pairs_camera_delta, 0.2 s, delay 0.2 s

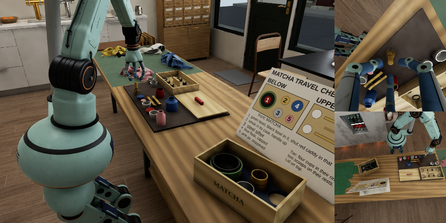R -171 -184 1355, 3 89 46, 78 -31 55, 42, tips 0 -29 146, 25 15 147, -25 15 147. Base. Camera 583, -2 -88 -47

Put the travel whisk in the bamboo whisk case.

position x=+0 y=+7 z=+5 rotation rx=+0.6 ry=+0.0 rz=+0.3 grip=-8 thumb thumb_x=+0 thumb_y=+6 thumb_z=+0 index index_x=-6 index_y=-3 index_z=+0 middle middle_x=+6 middle_y=-3 middle_z=+0
